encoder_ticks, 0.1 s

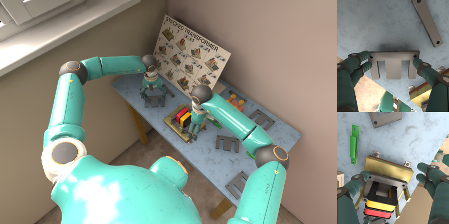R joints 80 22 -62 86 -106 97 71, 440 26 84, -1 0 -100, -100 -7 1, 90, tips 0 -54 146, 12 53 147, -12 53 147. L joints 82 63 -86 83 -87 72 -27, 517 307 43, 0 2 -100, 44 -90 -2, 79, tips 0 47 145, 12 -50 147, -12 -48 147. Torso joints 485. Base. Camera 11 -130 916, 44 31 -84, 51 -86 -6
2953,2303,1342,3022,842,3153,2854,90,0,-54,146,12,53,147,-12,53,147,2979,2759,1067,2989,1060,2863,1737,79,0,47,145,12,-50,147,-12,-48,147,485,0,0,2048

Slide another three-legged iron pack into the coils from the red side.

2939,2361,1329,3098,860,3146,2677,91,0,-55,146,12,53,146,-12,54,146,3010,2742,1065,3025,1065,2885,1942,65,0,12,138,12,-22,143,-12,-20,143,485,0,0,2048
